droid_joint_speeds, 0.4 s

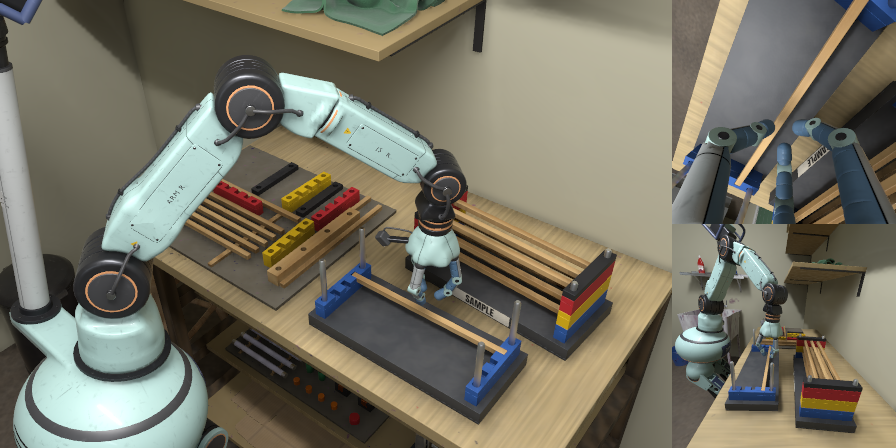R joints 39 29 90 5 56 -45, 385 -336 111, -7 1 -100, 100 6 -7, 24, tips 0 -21 147, 17 10 147, -17 10 146. Torso joints 220. Base. Camera -426 -884 1033, 57 55 -61, 67 -74 -4

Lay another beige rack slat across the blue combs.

[-0.01, -0.05, 0.04, 0.00, 0.01, 0.00, 0.81, 0.000, -0.003, 0.000, 0.006, 0.002, 0.000, -0.004, 0.000, 0.003, 0.000, 0.000, 0.000, 0.000]
